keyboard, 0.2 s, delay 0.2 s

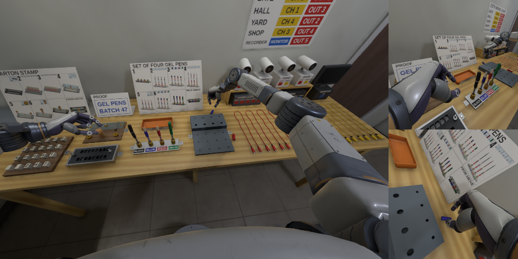R 114 488 636, -5 100 -8, -73 2 69, 13, tips 15 27 124, 15 67 125, 6 44 74, -10 41 66, -21 39 59. L -408 403 361, 72 68 12, -13 30 -94, 10, tips 15 -29 124, 15 -64 125, 7 -44 74, -10 -40 66, -21 -39 60. Base. Head -7 49. Camera 576, 0 75 66, 100 0 0

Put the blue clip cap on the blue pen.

R> f1 w1
